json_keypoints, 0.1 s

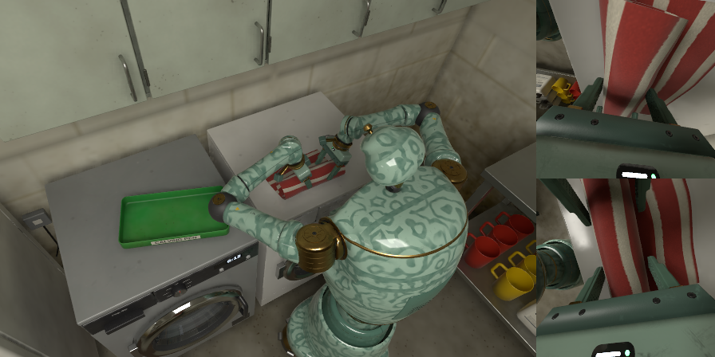R 433 -71 46, 2 37 -93, 100 -5 0, 74. L 437 23 45, -2 -38 -93, 100 -4 -1, 74. Base. Camera -198 601 1105, 51 -34 -79, -50 -87 5
{"right": {"points": [430.8, -115.5, 156.8, 386.5, -68.4, 45.4, 480.2, -73.1, 45.7]}, "left": {"points": [439.7, 68.4, 156.0, 484.0, 21.1, 44.6, 390.3, 24.9, 45.3]}, "base": [0.0, 0.0, 0.000]}

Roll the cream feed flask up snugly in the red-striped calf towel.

{"right": {"points": [454.6, -117.0, 172.3, 410.2, -69.8, 61.0, 503.9, -74.5, 61.1]}, "left": {"points": [463.3, 67.1, 172.5, 507.7, 19.6, 61.2, 414.1, 23.5, 61.7]}, "base": [0.1, 0.0, 0.000]}
